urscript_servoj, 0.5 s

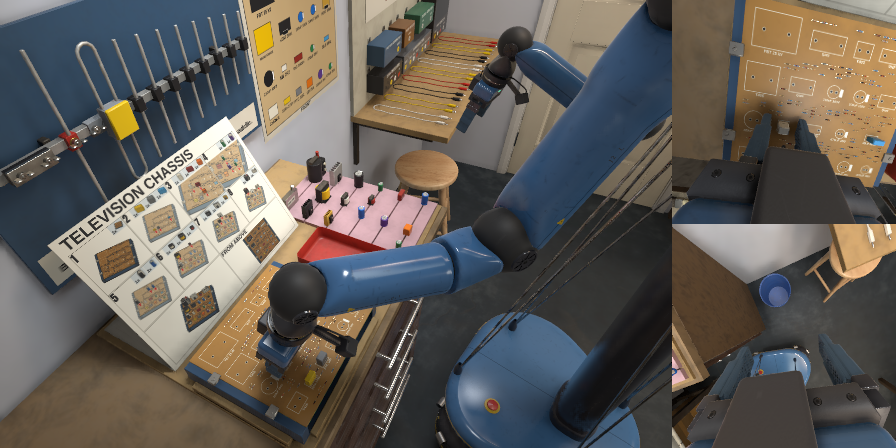R joints -10 -3 122 -3 -102 9, 456 -159 117, 30 0 -96, 0 -100 0, 94. L joints 61 22 80 11 -92 -47, 377 654 70, 26 5 -97, 20 -98 0, 36. Torso joints 811. Base. Camera 64 842 707, 49 -53 -69, -76 -64 -4
servoj([-0.1789, -0.0513, 2.1213, -0.0524, -1.7740, 0.1568]) # right
rq_move(0) # right
servoj([1.0584, 0.3867, 1.4013, 0.1995, -1.6112, -0.8269]) # left
rq_move(158) # left
set_torso([0.811])
set_base([0.000, 0.000, 0.0000])

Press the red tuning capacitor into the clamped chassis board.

servoj([-0.1775, -0.0516, 2.1212, -0.0515, -1.7737, 0.1558]) # right
servoj([1.0280, 0.3605, 1.5812, 0.1970, -1.7563, -0.7678]) # left
set_base([0.000, 0.000, 0.0002])
